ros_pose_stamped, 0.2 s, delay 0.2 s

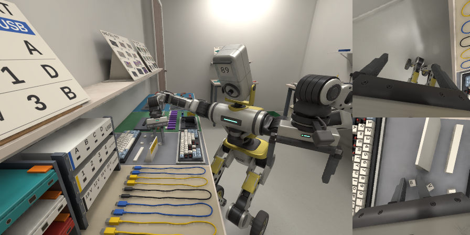R 407 -237 829, 20 39 -90, 89 -45 0, 26. L 400 340 954, 0 0 -100, 19 -98 0, 110. Base. Camera 865 384 1239, -64 -68 -35, -72 69 -4
right_pose: {position: {x: 0.4071, y: -0.2371, z: 0.8285}, orientation: {x: -0.830, y: -0.511, z: -0.191, w: 0.118}}
right_gripper: {position: 0.0260}
left_pose: {position: {x: 0.3999, y: 0.3399, z: 0.9537}, orientation: {x: 0.995, y: 0.098, z: -0.002, w: 0.002}}
left_gripper: {position: 0.1100}
base: {forward: 0.0000, left: 0.0000, turn_left: 0.000}

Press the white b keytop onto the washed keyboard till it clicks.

right_pose: {position: {x: 0.4072, y: -0.2370, z: 0.8211}, orientation: {x: -0.830, y: -0.511, z: -0.191, w: 0.117}}
right_gripper: {position: 0.0150}
left_pose: {position: {x: 0.4000, y: 0.3401, z: 0.9534}, orientation: {x: 0.995, y: 0.098, z: -0.002, w: 0.002}}
